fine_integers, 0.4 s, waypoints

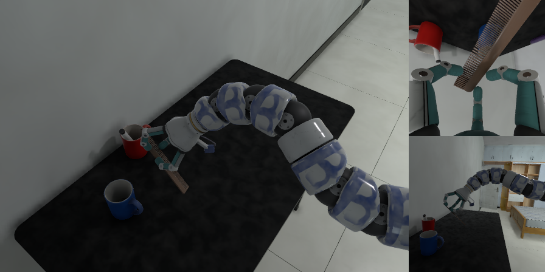R 594 416 208, 23 67 -70, -72 60 34, 42, tips 0 -35 135, 21 15 131, -21 15 131. Camera 49 470 833, 65 -23 -72, -32 -95 1
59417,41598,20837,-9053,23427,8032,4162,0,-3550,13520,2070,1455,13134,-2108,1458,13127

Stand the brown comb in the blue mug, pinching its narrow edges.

59784,51568,26168,-10023,16843,9703,2684,0,-2842,13266,1891,1081,12989,-1934,1082,12984
